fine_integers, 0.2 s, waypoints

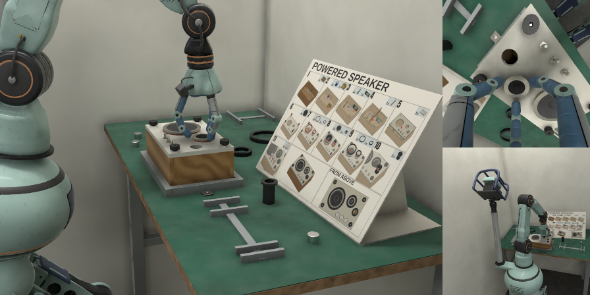R 345 -100 115, 2 0 -100, -25 97 -1, 51, tips 0 -33 147, 29 17 147, -30 17 147. Base. Camera -30 -1246 481, 33 89 -32, 94 -34 0
34518,-10020,11489,-3959,30936,-121,5101,0,-3331,14674,2860,1682,14670,-2968,1663,14664,0,0,0

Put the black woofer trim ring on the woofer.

34417,-10017,11990,-3959,30941,-118,5761,0,-3648,14623,3126,1857,14682,-3238,1839,14676,22,-3,-1
